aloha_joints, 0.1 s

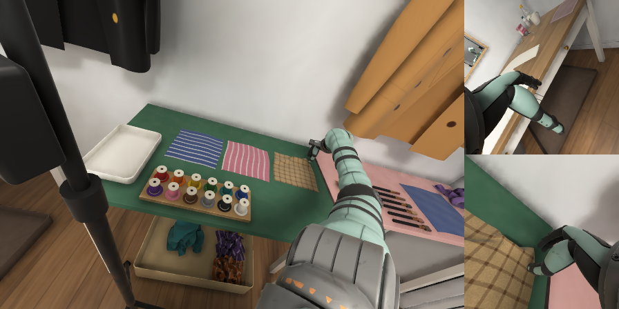R joints -14 67 58 47 74 -69 29, 187 -885 42, 0 0 -100, 30 -96 0, 36, tips 13 15 104, 17 63 105, 3 64 105. L joints 90 63 -56 94 87 -97 90, 666 220 168, 0 0 -100, -99 -16 0, 81, tips 13 10 103, 18 -89 104, 3 -89 105. Torso joints 112. Base. Head -55 30. Camera 211 -76 499, 31 -71 -63, -78 -57 26
[1.573, 1.100, -0.970, 1.648, 1.525, -1.691, 1.568, 1.00, 0.013, 0.010, 0.103, 0.018, -0.089, 0.104, 0.003, -0.089, 0.105, -0.253, 1.176, 1.017, 0.819, 1.288, -1.199, 0.501, 0.45, 0.013, 0.015, 0.104, 0.017, 0.063, 0.105, 0.003, 0.064, 0.105, 0.112, 0.000, 0.000, 0.000, -0.961, 0.522]

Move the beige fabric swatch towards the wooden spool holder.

[1.573, 1.100, -0.970, 1.648, 1.525, -1.691, 1.568, 1.00, 0.013, 0.010, 0.103, 0.018, -0.089, 0.104, 0.003, -0.089, 0.105, -0.250, 1.179, 1.016, 0.807, 1.288, -1.195, 0.493, 0.45, 0.013, 0.015, 0.104, 0.017, 0.064, 0.105, 0.003, 0.064, 0.105, 0.112, 0.000, 0.000, 0.000, -0.961, 0.523]
